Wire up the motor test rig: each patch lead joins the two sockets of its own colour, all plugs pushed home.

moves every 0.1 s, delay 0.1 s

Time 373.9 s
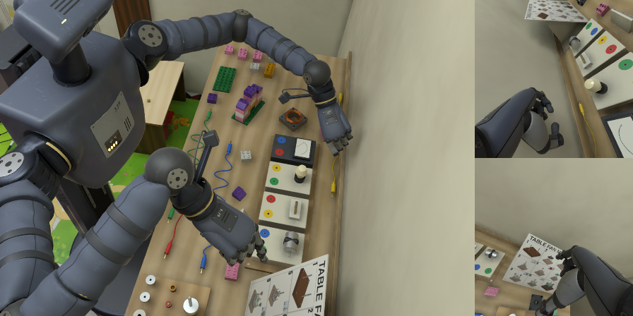C555 R503682324500600500591500459072t515488623i515605624m506544574r490540566l479539560e429666286 L578742427541591502494500600010t517471605i518436606m506456573r490460565l479461559e509704513

L509526504500518493500
L509527504499518493500
L509528504498518493500i500499500
L510528504498518493500
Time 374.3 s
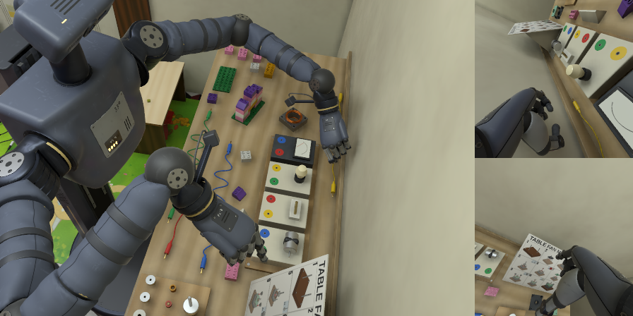C555 R503682324500600500591500459072t515488623i515605624m506544574r490540566l479539560e429666286 L581753428549586489520500598015t517474606i517432608m506456574r490460566l479461560e509708512

L510529505498518493500
L510531505498518493500
L510531504497517494500
L509528503498514495500
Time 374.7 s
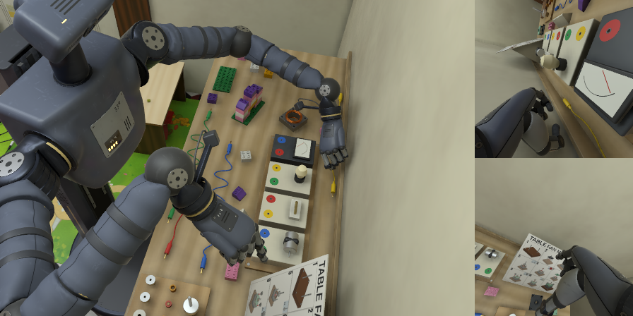C555 R503682324500600500591500459072t515488623i515605624m506544574r490540566l479539560e429666286 L585764429552581473545501590016t517474606i517431608m506456574r490460566l479461560e509716506

L506523503498510496500
L504513502
hold
hold
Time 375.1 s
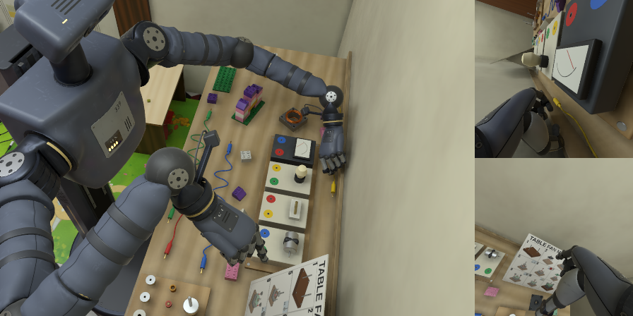C555 R503682324500600500591500459072t515488623i515605624m506544574r490540566l479539560e429666286 L587770429552579467552501585016t517474606i517431608m506456574r490460566l479461560e510720502

L500501502
L500503502
L501509502501501500500
L502516501
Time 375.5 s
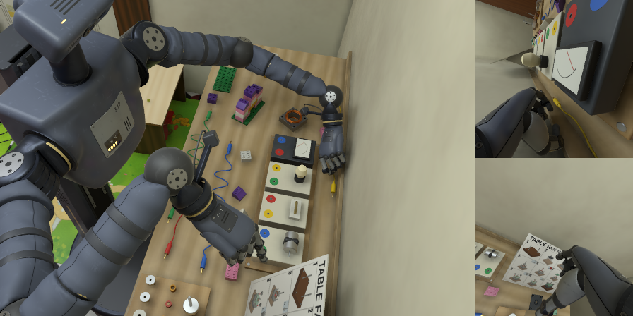C555 R503682324500600500591500459072t515488623i515605624m506544574r490540566l479539560e429666286 L587771429553579468552500585016t517474606i517431608m506456574r490460566l479461560e510720503

L502519501
L502524501
L503527500t504501501
L504528499t506501501
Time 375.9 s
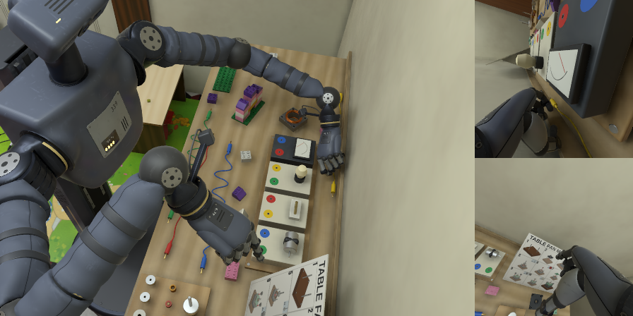C555 R501681324501600500591499459072t515488623i515605624m506544574r490540566l479539560e430666287 L586773430555578469552497586015t511474606i517431608m506456574r490460566l479461560e509721502

R508503501 L505529498t509501501
L507529498t508497500i500504500
Lt502495500i500505500
L503505501t497501501
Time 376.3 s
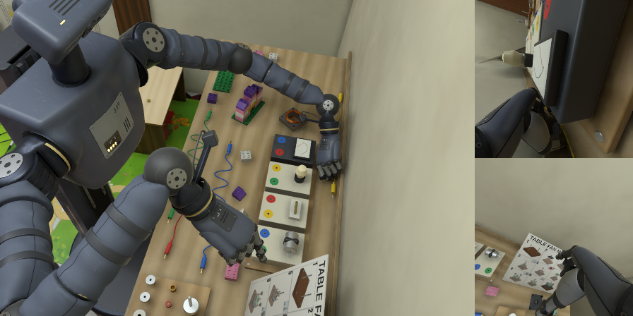C555 R503682324500600500591500459072t515488623i515605624m506544574r490540566l479539560e430666287 L586779429553579469552498586013t521473605i517433608m506456574r490460566l479461560e509724500

Li501505500
R503502500 Li501505500
Li501505500
Li500505500
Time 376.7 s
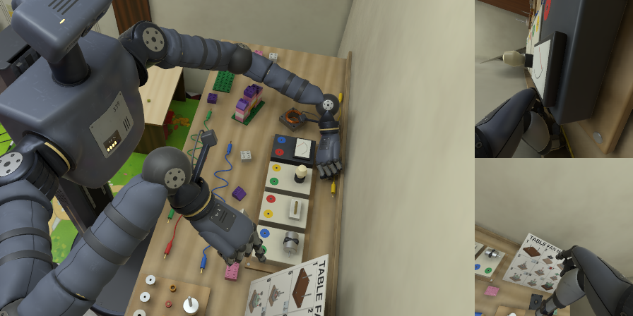C555 R503682324500600500591500459072t515488623i515605624m506544574r490540566l479539560e429666286 L586779429553579468552499585011t520474605i518439608m506457574r490460566l479461560e509724500

Li500505500
Li500505500
Li501505500
Li501505500
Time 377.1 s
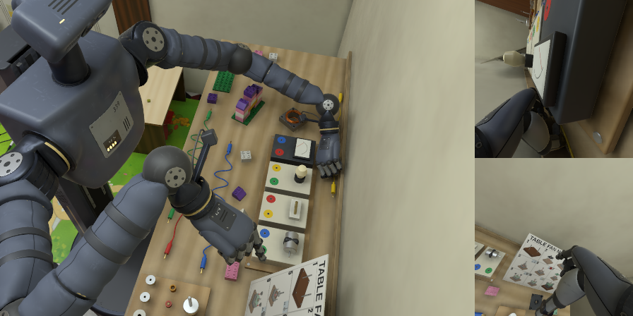C555 R503682325500600500591500459072t515488623i515605624m506544574r490540566l479539560e430666286 L586779429553579468552500585008t520474605i519444608m506457574r490460566l479461560e509724500

hold
Li500504500
Li500504500
Li500504500
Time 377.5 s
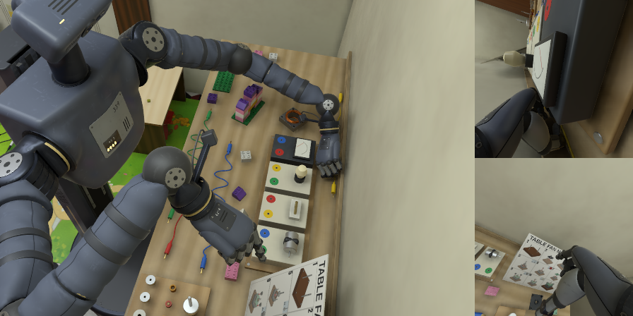C555 R503682324500600500591500459072t515488623i515605624m506544574r490540566l479539560e430666286 L586779429553579468552500585006t520474605i519448607m506457574r490460566l479461560e509724500

Li500504499
Lt498496500i501503498l500500499
Lt498487496i502510493m500500497r500500497l500500498
L504505501t500479492i504517487l501500497
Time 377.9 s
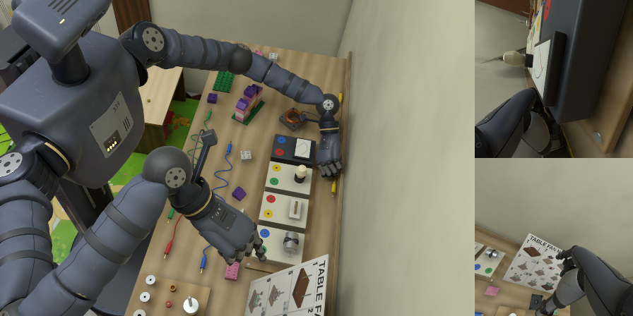C555 R503682325500600500591500459072t515488623i515605624m506544574r490540566l479539560e430666287 L586779430553579468552499585001t519470605i520452605m506457573r490460566l478461559e509724500

Lt501478490i504518486m500500497r500500497
Lt501480490m500500497r500500497l501499497
Lt501480488i504517485m500500497r500500497
Lt502480487m500500497r500500497l500500498
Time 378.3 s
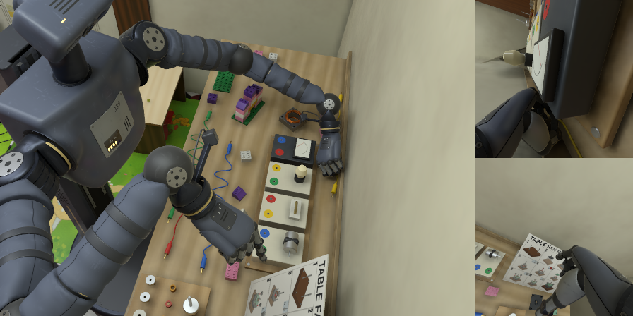C555 R503682325500600500591500459072t515488623i515605624m506544574r490540566l479539560e430666286 L587779429553579468553500585000t519465605i520454606m506456570r490460562l479460556e509724499

Lt502480487m500500497r500500497l500500498
Lt502480487i505518484m500500497l500500498
R502502502t500504501i500496501 L501504500t502479487m500500497r500499497l500499498
R504505505501501500500t500512501i500489501 L501497499t502479486m500500497l500499498e502493504
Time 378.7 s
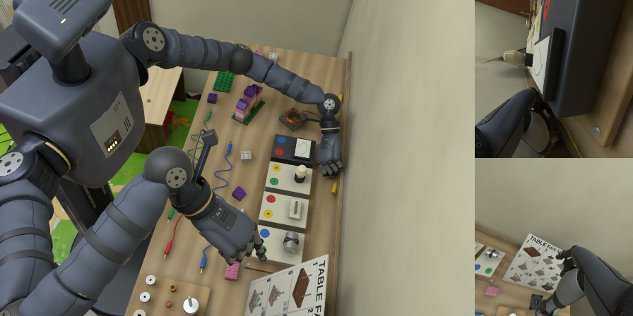C555 R503682325500600500591500459070t515489623i516604624m506544574r490540566l479539560e430666286 L587779429552579468553500585000t519464606i520453607m506456566r490460558l479460553e510724499

R505510509502502499500i500489501 L501487498m500499498
R507516515504503498500t500511499i500487495 L501472497t501481487i504516485m500499498r500499499l500499499
R507520520506503497500t500510494i500487488 L500460497t501486491i503513489m500499498r500499499l500499499
R507522522507504496500t500513487i500486483 L499455496t501487492i503512490
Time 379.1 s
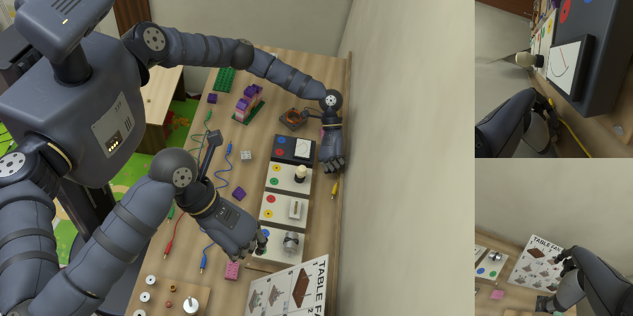C555 R505687329502600504590500456049t515502624i516588623m506544574r490540566l479539560e431667287 L587771428552579468553500585000t518463606i520454607m507455563r490459557l478459552e510721501

R508522522507505496500t501512484i501489487 L498456495t501492495i502508493r499499499l500499499
R509522522507505496500t501510488i501490494 L497459490t501490494i502510492r499499499e508480503
R509521522507504496500t501510494i501495499 L497463485t501487492i503512490r499498499
R506515514505503497500t500508497i501494498m500500499r500500499l500500498 L498479489t502484491i503511490m500500501r500499500
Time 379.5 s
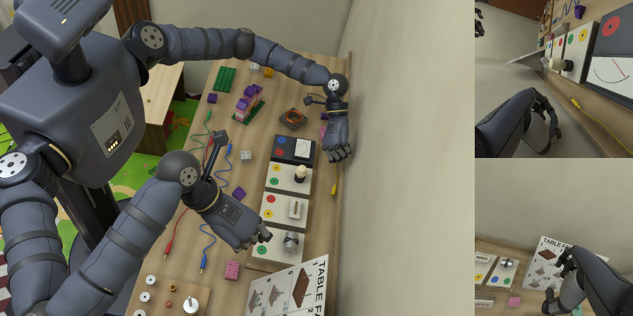C555 R509697339509598516586500449024t517518607i517572608m506544574r490540566l479539560e436674288 L585750423553579468553499585000t518463605i520454606m507455562r490457555l478458550e513712505

R502506506t500504499i500497500m501500500r501500500l500500499 L499494496t502482489i503513488
Rm500500501r501500500 Lt503480487i504514486
Rm500500501r500500501l500500501 L500501501500500500500t503482487
Rt500501500r499500500 Lt502486490i503510490m500499498r500499498l500500499
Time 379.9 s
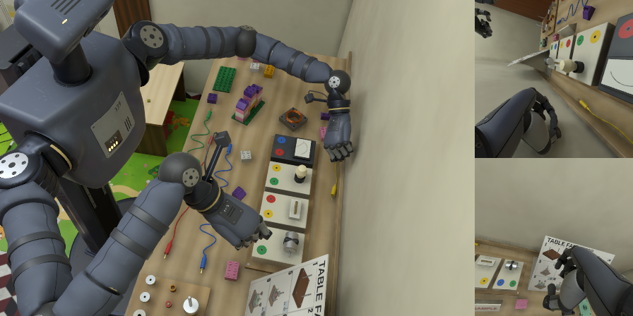C555 R509698341511598518586500448019t517523606i517569608m506544575r491540566l479539559e436675288 L585748422552579468553499585000t518462605i520453606m507455563r490457556l478458550e513711505

Rt501508498i502491497m500500498r499500498l500501499 L501502501t501491494i502506494m500499497l500499498
Rt500501500i500501500m500500499r500501500l501500500 Lt500496497i501502497r500499498
Ri499502501r500500501 L501501502t500501499i501499500
Rt500497501i499505501m500500501r500500501l500500501 L502503508t500503500i500496501m500500501l500501500
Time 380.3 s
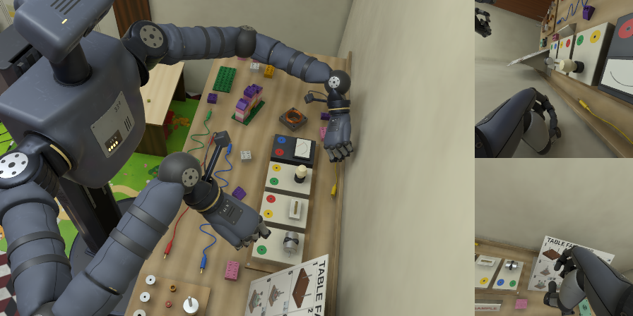C555 R509698341511598518586500448015t517526606i517568607m506544573r490540566l479539559e436675288 L585748422552579468553499585000t518462604i521452605m507454560r490456554l477457549e513711505

L504507518501500501500t499507501i498490502m500502506r500503503l501501503
L506512528502500503500t500509502i498484502m500502511r500503509l502504507
L508514535502500504500t500508502i498485502m500502511r500503512l501503508
L509515538502500504500t500504501i498491501m500500508
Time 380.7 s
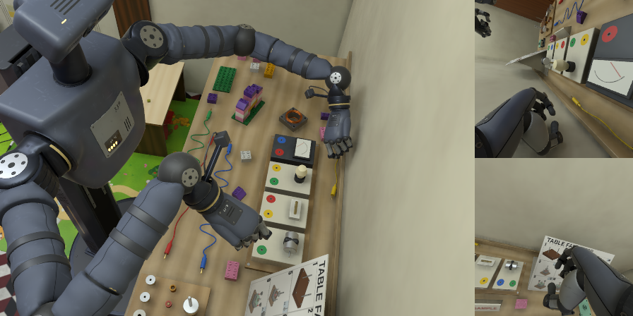C555 R509698341511598518586500448017t517524606i517570607m506544574r490540566l478539560e436675288 L586751430550581469553499585008t517470606i519439608m507456568r490459559l479460553e512711506

L509515538502500504500t500501500i499497500
L509517536503500504500t500499500i499500500l500500502
L509519535503500504500i500501500
L508523532502500504500
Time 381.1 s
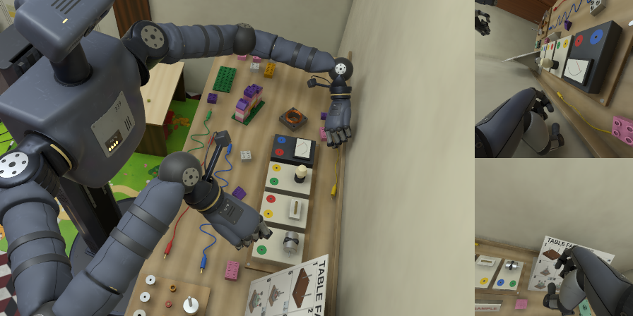C555 R509698341511598517586500448017t517524606i517570607m506544574r490540566l478539560e436675288 L589758446545585472553500585013t517472606i518434608m507456574r490460566l478461558e511711508

L507527529t500499500l501500501
L506527522501499501500t500499500i500501499e501502497
L505524514
L503516507501500500500i500501500
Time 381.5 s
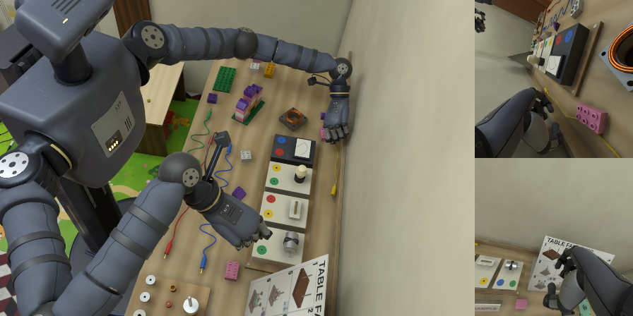C555 R509698341511598518586500448017t517524606i517570607m506544574r490540566l478539560e436675288 L591768456543586473552500585011t518471606i518435608m507456574r490460566l479461559e512713505

hold
hold
R499500502
hold
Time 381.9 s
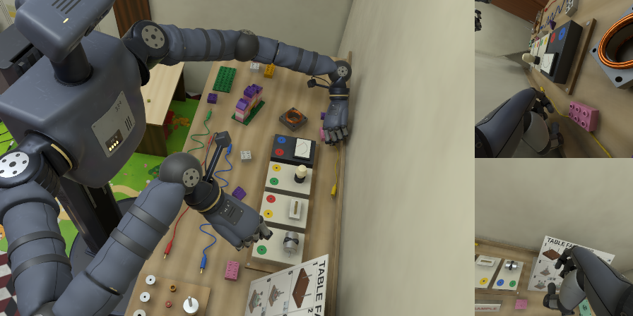C555 R509698341510598518586500448017t517524606i517570607m506544574r490540566l478539560e436675288 L591771457542587474553500585010t518471606i518435608m507456574r490460566l479461559e512714504

L502506502
L502514502
L502518501
L503518502
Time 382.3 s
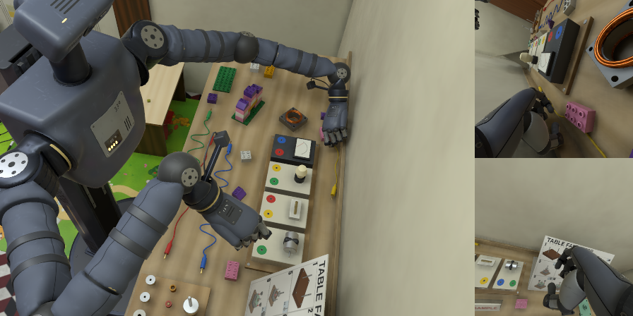C555 R509698341511598518586500448017t517524606i517570607m506544574r490540566l478539560e436675288 L591775457543587474553500585010t518471606i518435608m507456574r490460566l479461559e513715502

L503515502
L503513501
L503510501
L502507501
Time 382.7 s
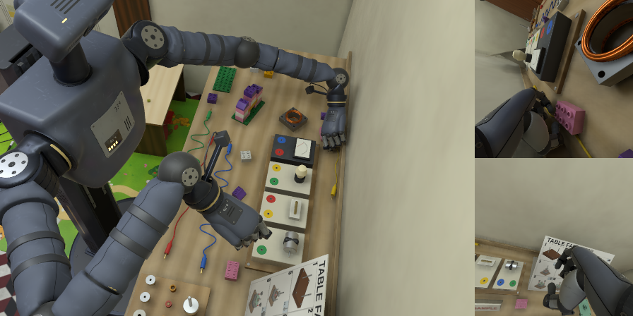C555 R509698341511598517586500448017t517524606i517570607m506544574r490540566l478539560e436674288 L591779457543587474553500585010t518471606i518435608m507456574r490460566l479461559e513717499

L502505502
hold
hold
Lt499499500i500501500
